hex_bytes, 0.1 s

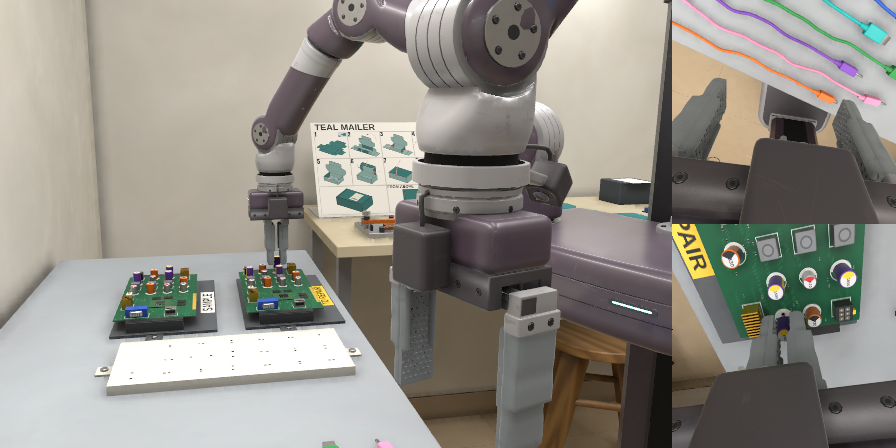R -107 280 1123, 0 100 0, -98 0 -20, 11. L 82 187 386, 0 100 0, -48 0 88, 94. Base. Camera 319, 0 19 98, 100 0 0

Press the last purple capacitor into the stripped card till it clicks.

803803820800800800FFF800800800800800800000800800800
